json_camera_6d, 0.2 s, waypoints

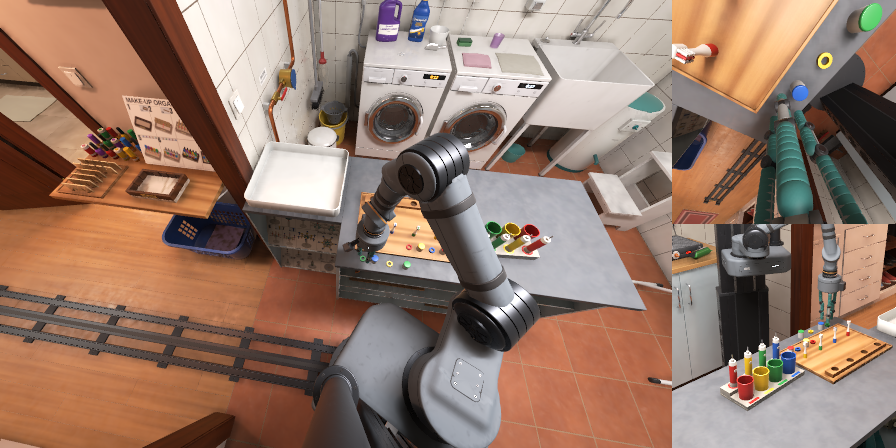R 114 116 849, 0 50 86, 94 28 -17, 32. Base. Camera 839, 0 -50 -87
{"arm": {"position": [0.114, 0.116, 0.849], "rotation": [0.328, -0.816, 0.476, 0.945, 0.282, -0.167], "gripper": 0.032}, "base": [0.000, 0.000, 0.000]}

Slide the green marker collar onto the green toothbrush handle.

{"arm": {"position": [0.105, 0.120, 0.855], "rotation": [0.334, -0.814, 0.475, 0.943, 0.291, -0.163], "gripper": 0.033}, "base": [0.000, 0.000, 0.000]}
